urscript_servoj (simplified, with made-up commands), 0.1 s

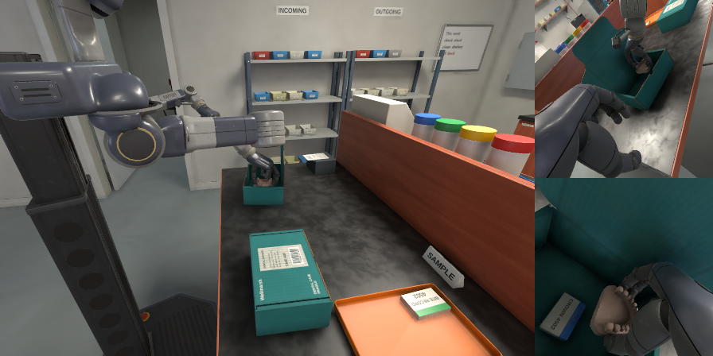R joints -1 85 -105 81 54 -91 118, 505 22 892, 0 0 -100, 86 -51 0, 59, tips 15 9 124, 24 84 126, 6 82 125, -10 43 56, -22 42 51. L joints 87 80 -78 77 128 -88 -77, 422 393 1023, 10 -24 -97, -37 89 -26, 46, tips 15 -16 124, 24 -77 126, 6 -77 125, -10 -41 66, -21 -39 59. Torso joints 581. Base. Camera 85 -755 1337, 44 79 -44, 87 -49 -2
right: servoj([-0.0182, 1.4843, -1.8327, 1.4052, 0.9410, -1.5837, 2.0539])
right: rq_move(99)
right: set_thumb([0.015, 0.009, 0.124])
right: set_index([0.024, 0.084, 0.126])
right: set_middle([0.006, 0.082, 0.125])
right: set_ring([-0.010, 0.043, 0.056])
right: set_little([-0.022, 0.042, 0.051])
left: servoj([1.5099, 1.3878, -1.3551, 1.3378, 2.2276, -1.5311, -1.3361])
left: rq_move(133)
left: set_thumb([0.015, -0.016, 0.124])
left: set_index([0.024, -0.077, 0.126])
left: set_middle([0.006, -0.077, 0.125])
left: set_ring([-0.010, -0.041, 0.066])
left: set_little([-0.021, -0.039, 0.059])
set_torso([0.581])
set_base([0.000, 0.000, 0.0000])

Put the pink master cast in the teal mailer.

right: servoj([-0.0307, 1.4248, -1.8701, 1.3722, 0.8924, -1.5430, 2.0797])
right: rq_move(138)
right: set_thumb([0.016, 0.027, 0.122])
right: set_index([0.023, 0.074, 0.124])
right: set_middle([0.006, 0.074, 0.124])
right: set_ring([-0.011, 0.043, 0.056])
right: set_little([-0.021, 0.041, 0.052])
left: servoj([1.5109, 1.3877, -1.3550, 1.3378, 2.2278, -1.5317, -1.3368])
left: set_thumb([0.015, -0.017, 0.124])
left: set_ring([-0.010, -0.041, 0.065])
set_base([0.000, 0.000, -0.0001])
